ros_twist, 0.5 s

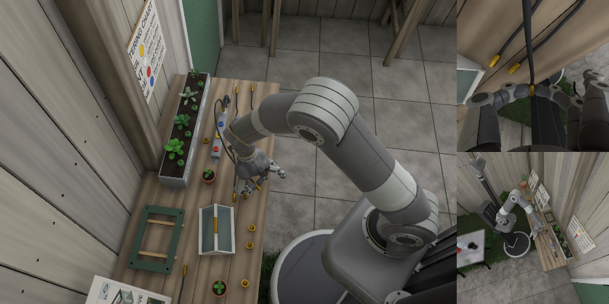R 455 64 54, -25 -2 -97, -13 -99 6, 6, tips 0 -18 157, 30 103 173, 0 12 160, -30 93 177. Base. Camera 164 471 1150, 36 -35 -87, -73 -68 -3

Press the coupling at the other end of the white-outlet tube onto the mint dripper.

twist: {linear: {x: 0.126, y: 0.005, z: 0.050}, angular: {x: -0.09, y: -0.69, z: 0.15}}
gripper: {position: 0.000}
thumb: {thumb_x: 0.000, thumb_y: 0.011, thumb_z: -0.007}
index: {index_x: 0.000, index_y: -0.006, index_z: 0.003}
middle: {middle_x: 0.000, middle_y: -0.017, middle_z: -0.014}
ring: {ring_x: 0.000, ring_y: 0.001, ring_z: -0.002}
cmd_vel: {linear: {x: 0.000, y: 0.000}, angular: {z: 0.000}}
